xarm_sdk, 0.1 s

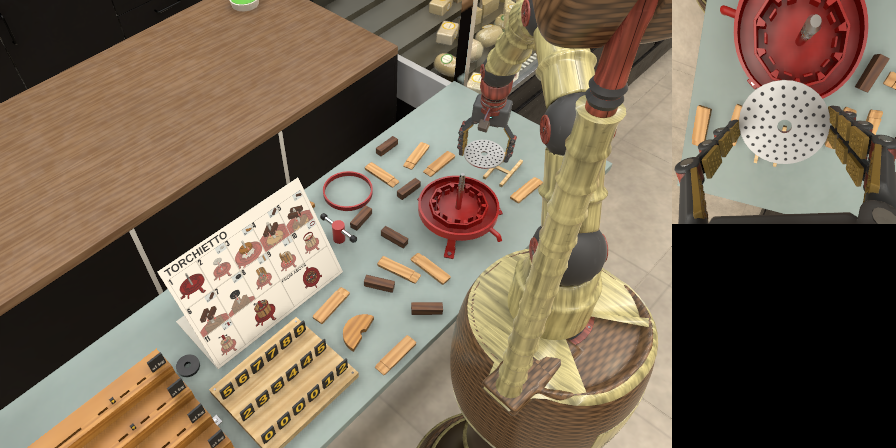R 495 -364 187, 1 -1 -100, 89 46 0, 107. Base. Camera -259 725 1415, 52 -39 -76, -65 -76 -5
arm.set_servo_cartesian([495.0, -363.5, 187.0, 179.9, 1.0, 117.2])
arm.set_gripper_position(691)
base.move(0.0, 0.0, 0.0)

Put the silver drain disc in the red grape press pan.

arm.set_servo_cartesian([485.3, -313.0, 220.4, 179.8, -0.2, 125.7])
arm.set_gripper_position(611)
base.move(0.0, -0.1, 0.0)
